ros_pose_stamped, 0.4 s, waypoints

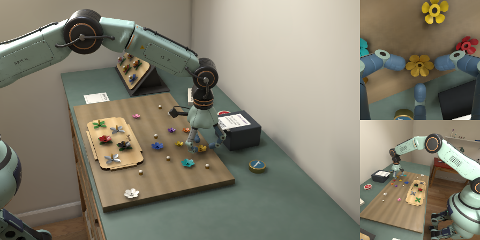R 616 -176 33, 0 1 -100, 85 53 1, 44, tips 0 -30 132, 26 15 133, -26 15 133. Base. Camera 172 -1209 761, 30 82 -49, 94 -33 1
pose: {position: {x: 0.6164, y: -0.1755, z: 0.0334}, orientation: {x: -0.485, y: -0.875, z: -0.005, w: 0.002}}
gripper: {position: 0.0442}
thumb: {thumb_x: 0.0000, thumb_y: -0.0301, thumb_z: 0.1322}
index: {index_x: 0.0258, index_y: 0.0149, index_z: 0.1325}
middle: {middle_x: -0.0263, middle_y: 0.0153, middle_z: 0.1326}
base: {forward: 0.0000, left: 0.0000, turn_left: 0.000}

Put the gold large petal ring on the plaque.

pose: {position: {x: 0.6164, y: -0.1756, z: 0.0254}, orientation: {x: -0.485, y: -0.875, z: -0.005, w: 0.001}}
gripper: {position: 0.0425}
thumb: {thumb_x: 0.0000, thumb_y: -0.0287, thumb_z: 0.1321}
index: {index_x: 0.0238, index_y: 0.0139, index_z: 0.1325}
middle: {middle_x: -0.0244, middle_y: 0.0138, middle_z: 0.1326}
base: {forward: 0.0001, left: 0.0000, turn_left: 0.000}
